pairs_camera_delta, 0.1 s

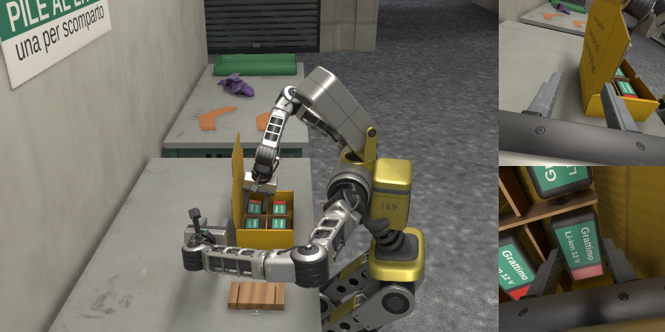R 19 136 1751, -16 81 57, -98 -18 -3, 53. L -97 161 1472, 18 -30 94, 98 4 -17, 52. Base. Camera 933, -4 -90 -43

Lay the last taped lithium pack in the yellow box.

R: position x=+0 y=+6 z=+3 rotation rx=+0.0 ry=-0.1 rz=+0.0 grip=+17 | L: position x=+0 y=+0 z=+0
